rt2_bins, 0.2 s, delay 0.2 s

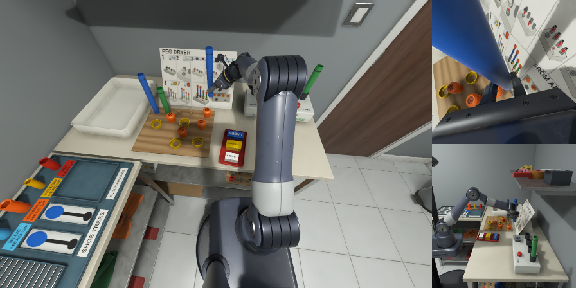R 691 179 158, 28 65 -71, 92 -40 0, 31. Base. Head 0 56. Camera 13 154 643, 56 0 -83, 0 -100 0

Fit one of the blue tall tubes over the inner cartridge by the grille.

0 132 104 133 128 128 100 193 128 128 128 128 128
